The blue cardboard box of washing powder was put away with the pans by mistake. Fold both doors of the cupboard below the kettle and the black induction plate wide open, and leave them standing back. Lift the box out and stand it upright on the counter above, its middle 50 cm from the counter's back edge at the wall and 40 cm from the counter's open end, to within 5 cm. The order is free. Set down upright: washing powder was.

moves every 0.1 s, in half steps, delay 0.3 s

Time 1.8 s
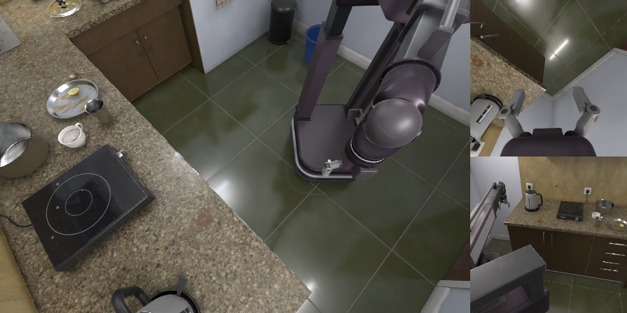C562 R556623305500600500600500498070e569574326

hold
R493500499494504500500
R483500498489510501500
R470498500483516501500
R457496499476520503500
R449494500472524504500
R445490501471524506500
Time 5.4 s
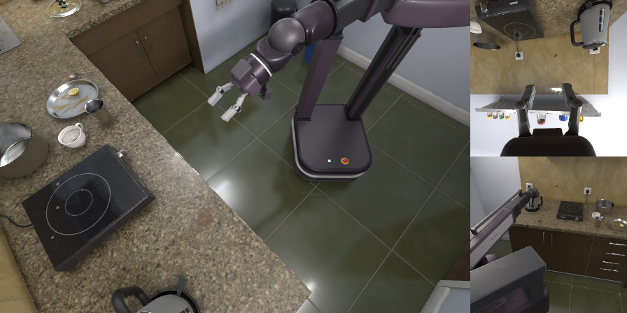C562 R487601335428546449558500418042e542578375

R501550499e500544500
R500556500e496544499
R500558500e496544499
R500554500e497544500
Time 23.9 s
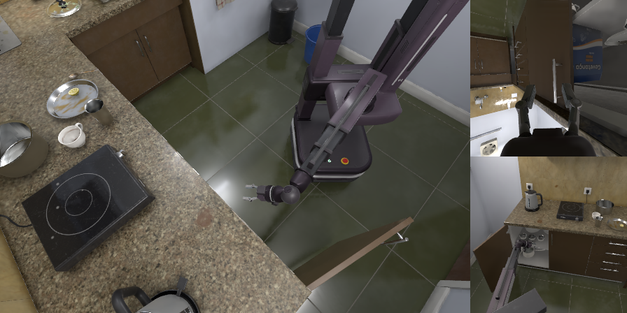C562 R496738333414547522476500403041e553716342

R394498512499502501500
R400498515499504501500
R412498514
R430500512
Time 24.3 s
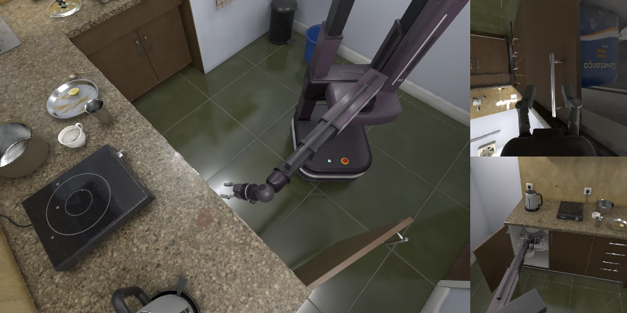C562 R473738336415547523474500403041e532716342

R448498510
R459500509500502500500
R475500504
R489500501
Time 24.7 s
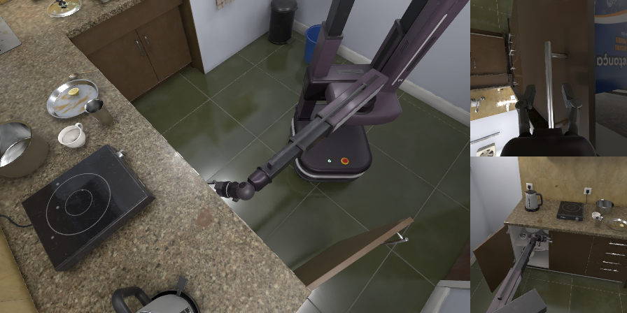C562 R458738338415547524473500404041e519716343

hold
R500498500501500501460
hold
R501500499500500500500
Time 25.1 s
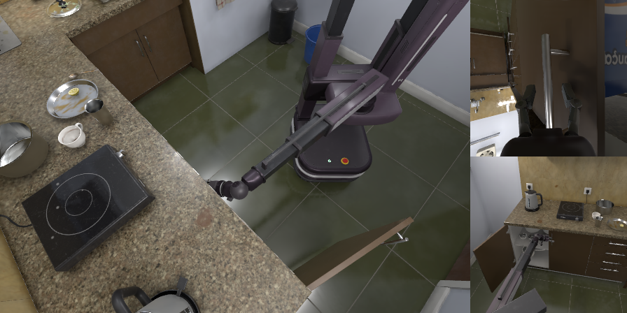C562 R453738339415547525472500404041e513716344

hold
R500500500
hold
hold
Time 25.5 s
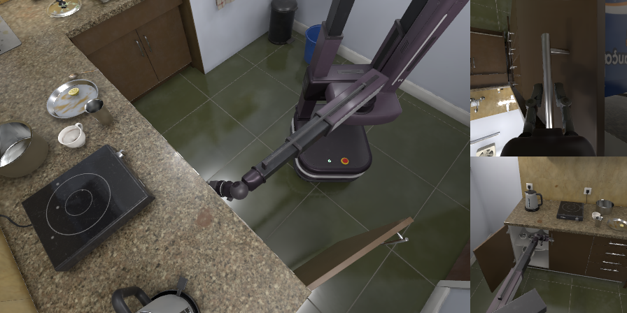C562 R453738339415547525472500404011e514716343

hold
R512500514500496500500
R524500530500492500500
R539500552500488500500
R550500567500486500500
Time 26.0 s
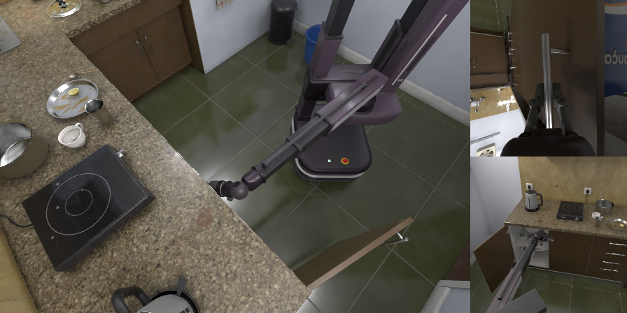C562 R454738340415546524473500404011e514716345

R555500582500484500500
R554500589500482500500
R550500594500482500500
R544500594500482500500
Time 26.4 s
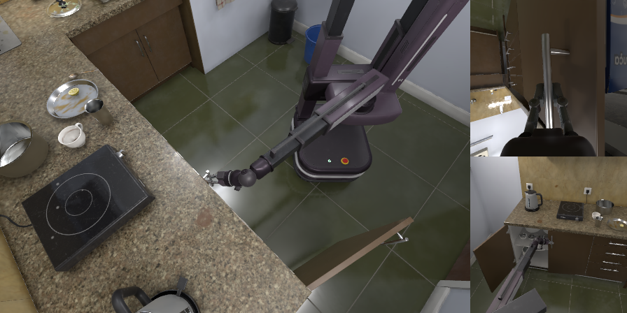C562 R464738352413546514484500401011e526716361

R537500590500484500500
R530500581500486500500
R522500563501490501500
R514500545501492501500
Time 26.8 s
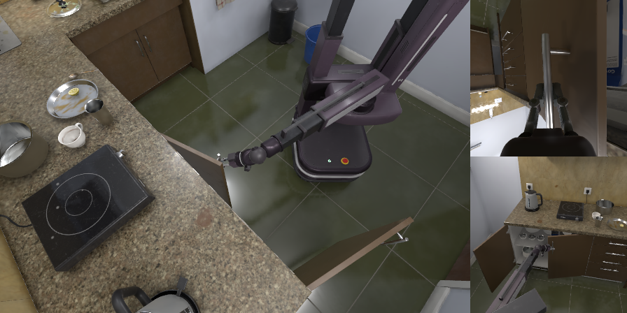C562 R473738372412547501499499400011e537716385

R507500522
R502500507
hold
hold
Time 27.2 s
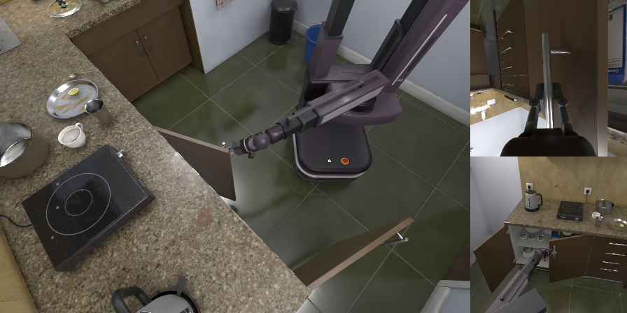C562 R477738382412546495506500400011e541716397

R500500500500502500517
hold
hold
hold
hold
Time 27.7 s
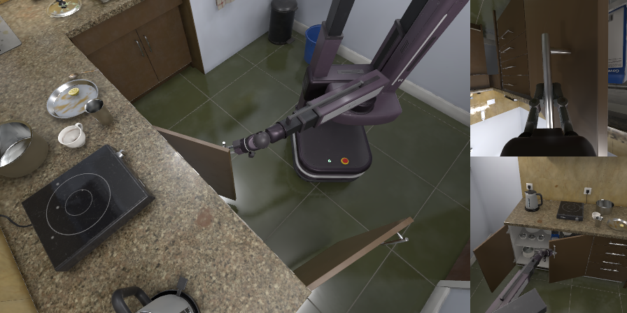C562 R477738382412546495505500400014e541716397

hold
R511500499
R531500501500504500500
R552500499500510500500
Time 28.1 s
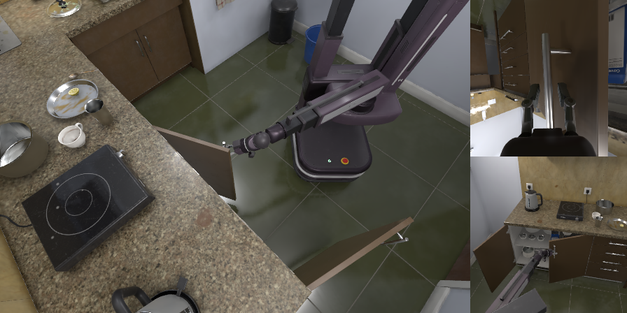C562 R477738382412546496505500400028e541716396

R569500492500516500500
R568500478500524500500
R559500459500530500500
R537500444500534500500
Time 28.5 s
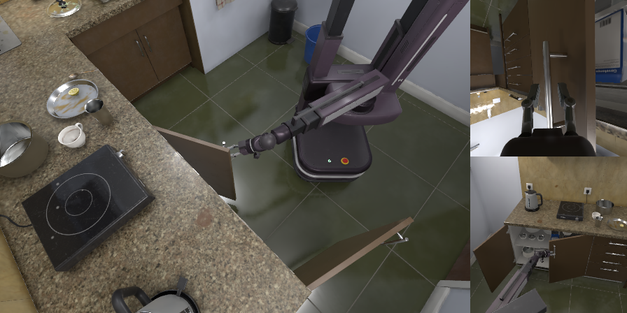C562 R487738381412547502498500400028e551716394

R515500438500536500500
R495500437501536499500
R481502434501536499500
R471500439500536500500
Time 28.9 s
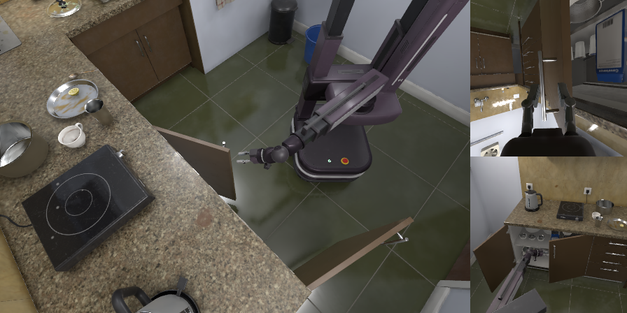C562 R496738371414546523474500403028e556716376

R466500445500536500500
R460500455500536500500
R449500467500536500500
R440500483500536500500
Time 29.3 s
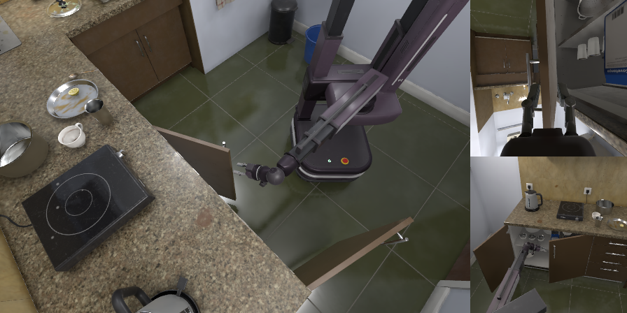C562 R491738358424546545449500414028e546716354

R433500499500536500500
R431500513500532500500
R436500526500528500500
R456500533500520500500
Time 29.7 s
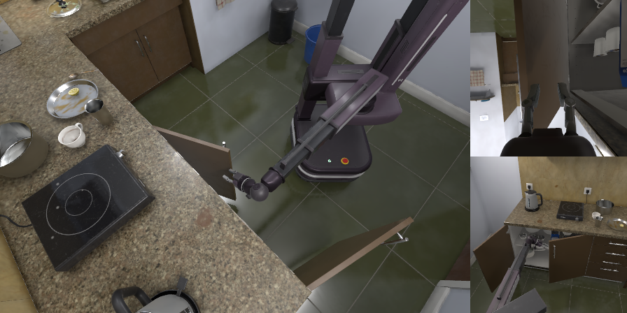C562 R478738354438546564428500430028e526716340

R485500535
R506498535
R513500533500498500500
R516500533500496500500
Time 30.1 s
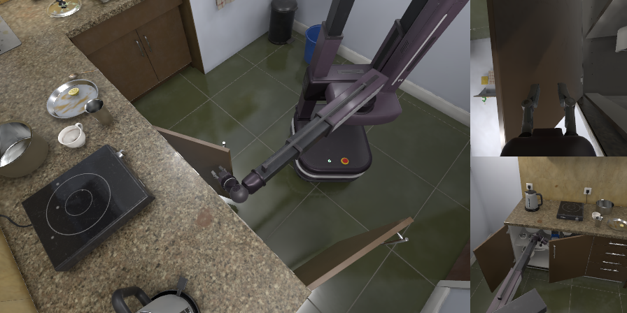C562 R469738360448547572419500442028e513716342

R516500536500496500500
R516498542500496500500
R517500547500496500500
R518500557500496500500
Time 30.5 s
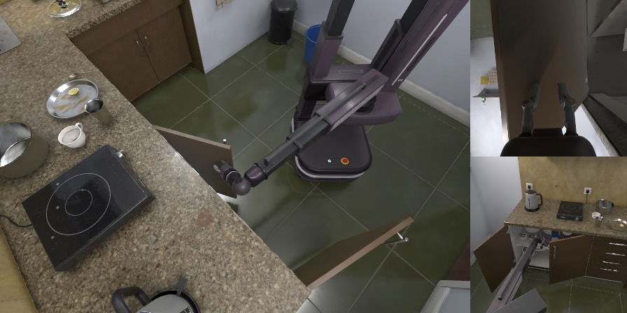C562 R472738367447547571420500440028e516716347

R520500564500494500500
R521500578500494500500
R519498590500494500500
R516498598500492500500
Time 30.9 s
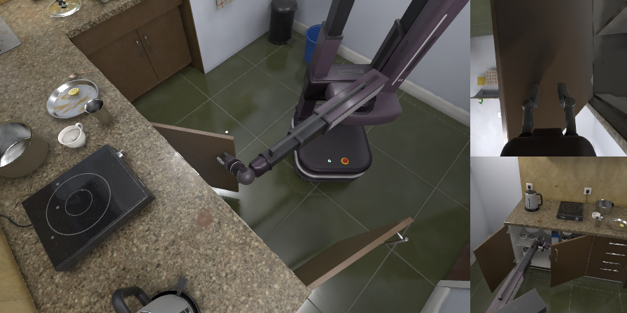C562 R476738380444547569422500437028e523716362

R512500603500492500500
R505500605500492500500
R501500603500492500500
R497500605500492500500
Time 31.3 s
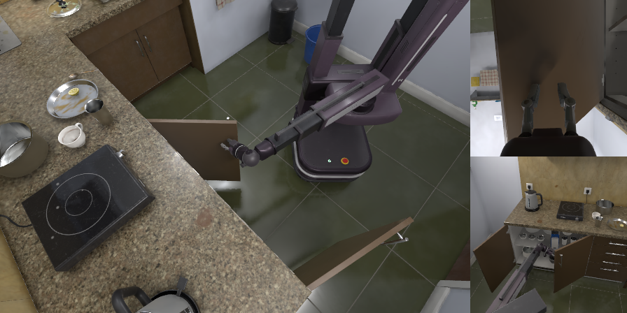C562 R479738398441547566425500433028e528716376

R491498602500492500500
R484498601500492500500
R480498600500492500500
R474500600500492500500
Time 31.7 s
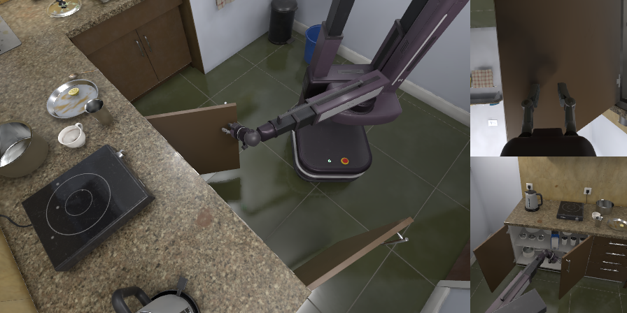C562 R478738423437547562430500428028e532716403

R468500598500492500500
R464498597500490500500
R459498593500492500500
R456498587500492500500
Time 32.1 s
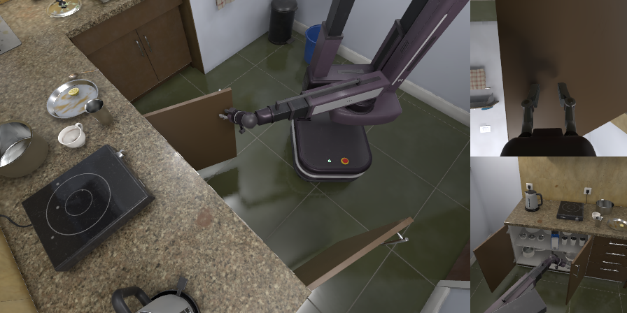C562 R473738445433547558435500424028e529716424

R453500582500492500500
R453498576500492500500
R454498569501494501500
R454498563500494500500
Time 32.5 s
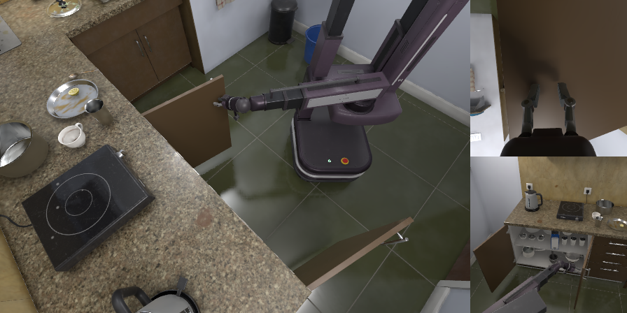C562 R464738464429547553440500420028e523716442

R453500558500494500500
R454500550500494500500
R456498546
R460498542500496500500
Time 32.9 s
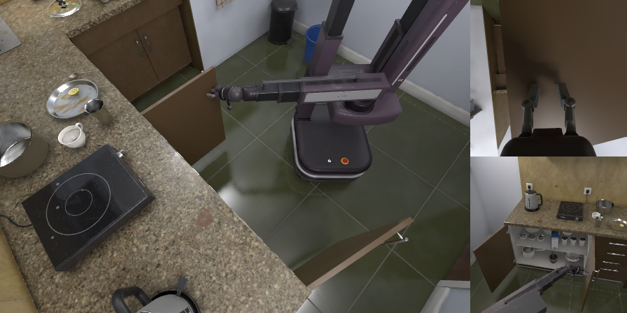C562 R453738478427547550444500417028e514716455

R461500537500496500500
R465500533500496500500
R467498527500496500500
R471498523
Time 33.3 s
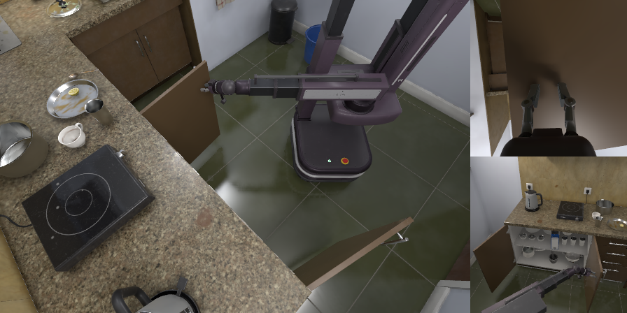C562 R444738487425547547446500416028e506716464

R474500520500498500500
R478500518500498500500
R482498514
R489498506500498500500
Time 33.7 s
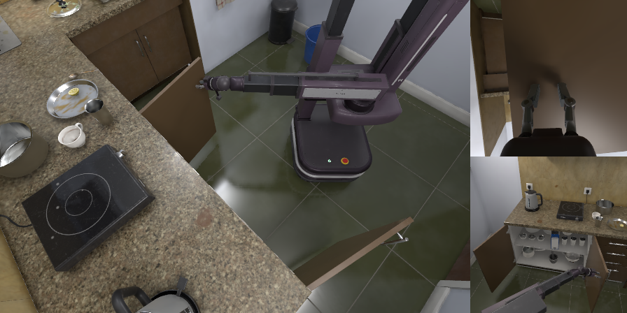C562 R438738493424547546448500414028e500716469

hold
R500500500
hold
hold
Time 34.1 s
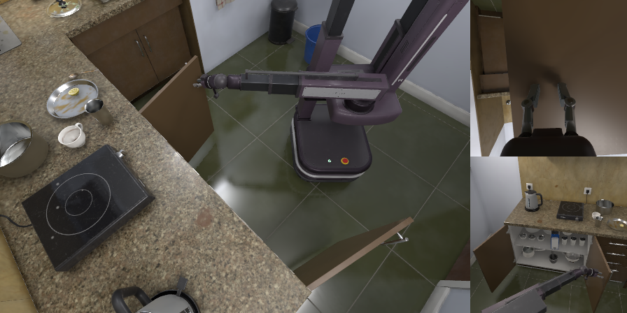C562 R435738495424547545449500414028e497716471

R502498477500494500500
R503498452500488500500
R506500425500482500500
R505500408501476499500
R505500396500472500500
R506500392500472500500
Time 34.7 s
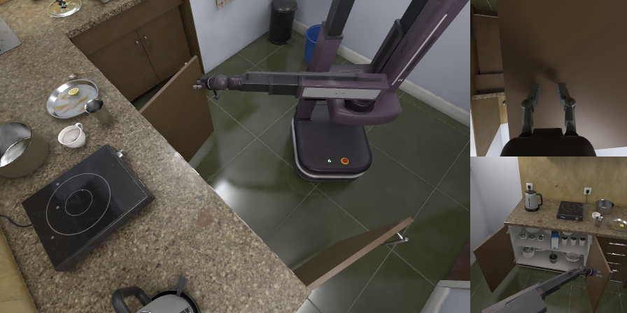C562 R436738488421547540455500411028e500716466

R508498386500470500500
R509496389500470503500
R509494389500470503500
R507490388500470506500
